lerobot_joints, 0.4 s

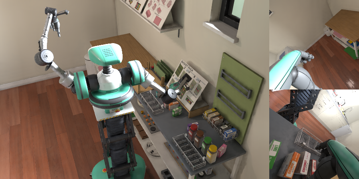R joints -43 36 60 85 91 -102 -128, 120 -579 156, 22 -4 -97, 19 98 0, 69, tips 15 -10 124, 15 104 124, 7 43 74, -10 40 66, -21 39 59. L joints -6 141 48 75 125 -92 23, 393 267 793, 0 0 -100, -100 0 0, 96, tips 15 12 123, 21 -106 124, 4 -106 125, -13 -107 122, -28 -104 102. Torso joints 436. Base. Camera -1457 252 1543, 77 -23 -60, -32 -95 -4
{"right_j1.pos": -42.7, "right_j2.pos": 36.2, "right_j3.pos": 60.4, "right_j4.pos": 85.3, "right_j5.pos": 90.5, "right_j6.pos": -102.4, "right_j7.pos": -127.7, "right_grip.pos": 71, "right_thumb_x.pos": 14.9, "right_thumb_y.pos": -10.2, "right_thumb_z.pos": 123.6, "right_index_x.pos": 15.4, "right_index_y.pos": 103.6, "right_index_z.pos": 124.4, "right_middle_x.pos": 6.6, "right_middle_y.pos": 43.1, "right_middle_z.pos": 74.1, "right_ring_x.pos": -10.0, "right_ring_y.pos": 40.0, "right_ring_z.pos": 65.8, "right_little_x.pos": -21.5, "right_little_y.pos": 39.2, "right_little_z.pos": 59.3, "left_j1.pos": -6.2, "left_j2.pos": 141.1, "left_j3.pos": 47.7, "left_j4.pos": 74.6, "left_j5.pos": 125.4, "left_j6.pos": -91.9, "left_j7.pos": 22.9, "left_grip.pos": 100, "left_thumb_x.pos": 15.0, "left_thumb_y.pos": 12.0, "left_thumb_z.pos": 123.1, "left_index_x.pos": 21.1, "left_index_y.pos": -105.7, "left_index_z.pos": 124.2, "left_middle_x.pos": 4.0, "left_middle_y.pos": -106.2, "left_middle_z.pos": 125.3, "left_ring_x.pos": -12.6, "left_ring_y.pos": -106.9, "left_ring_z.pos": 121.5, "left_little_x.pos": -28.2, "left_little_y.pos": -104.4, "left_little_z.pos": 102.2, "t1.pos": 436.3, "forward.pos": 0.0, "left.pos": 0.0, "turn_left.pos": 0.0}

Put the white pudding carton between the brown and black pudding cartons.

{"right_j1.pos": -39.0, "right_j2.pos": 43.6, "right_j3.pos": 47.8, "right_j4.pos": 79.8, "right_j5.pos": 90.9, "right_j6.pos": -100.6, "right_j7.pos": -135.9, "right_grip.pos": 71, "right_thumb_x.pos": 15.0, "right_thumb_y.pos": -10.2, "right_thumb_z.pos": 123.7, "right_index_x.pos": 15.4, "right_index_y.pos": 102.9, "right_index_z.pos": 124.5, "right_middle_x.pos": 6.6, "right_middle_y.pos": 43.1, "right_middle_z.pos": 74.2, "right_ring_x.pos": -10.0, "right_ring_y.pos": 40.0, "right_ring_z.pos": 65.9, "right_little_x.pos": -21.3, "right_little_y.pos": 39.4, "right_little_z.pos": 59.5, "left_j1.pos": -6.1, "left_j2.pos": 141.0, "left_j3.pos": 47.7, "left_j4.pos": 74.8, "left_j5.pos": 125.3, "left_j6.pos": -91.9, "left_j7.pos": 23.0, "left_grip.pos": 100, "left_thumb_x.pos": 15.0, "left_thumb_y.pos": 12.0, "left_thumb_z.pos": 123.1, "left_index_x.pos": 21.1, "left_index_y.pos": -105.7, "left_index_z.pos": 124.2, "left_middle_x.pos": 4.0, "left_middle_y.pos": -106.2, "left_middle_z.pos": 125.3, "left_ring_x.pos": -12.6, "left_ring_y.pos": -106.9, "left_ring_z.pos": 121.5, "left_little_x.pos": -28.2, "left_little_y.pos": -104.4, "left_little_z.pos": 102.2, "t1.pos": 436.4, "forward.pos": -0.1, "left.pos": 0.0, "turn_left.pos": 0.0}
